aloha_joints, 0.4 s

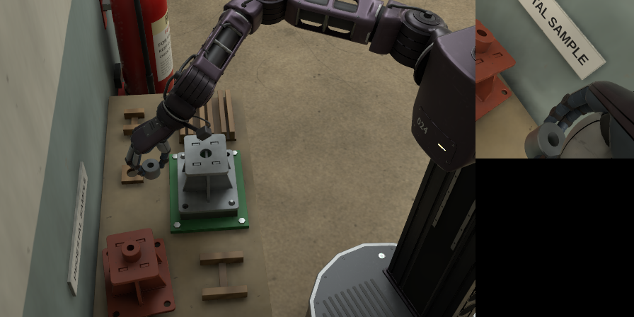R joints 100 47 -110 87 64 -50 56, 627 -226 151, 5 0 -100, 100 -4 5, 29, tips 13 18 104, 20 59 105, 5 59 105, -8 34 49, -18 34 44. Torso joints 688. Base. Camera 797 554 1088, -28 -59 -76, -91 41 1
[1.742, 0.814, -1.928, 1.514, 1.123, -0.865, 0.974, 0.36, 0.013, 0.018, 0.104, 0.020, 0.059, 0.105, 0.005, 0.059, 0.105, -0.008, 0.034, 0.049, -0.018, 0.034, 0.044, 0.688, 0.000, 0.000, 0.000]

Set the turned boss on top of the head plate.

[1.868, 1.038, -1.921, 1.934, 1.055, -1.045, 1.111, 0.17, 0.014, 0.036, 0.100, 0.019, 0.050, 0.103, 0.005, 0.050, 0.102, -0.008, 0.035, 0.047, -0.018, 0.035, 0.042, 0.688, 0.000, 0.000, 0.000]
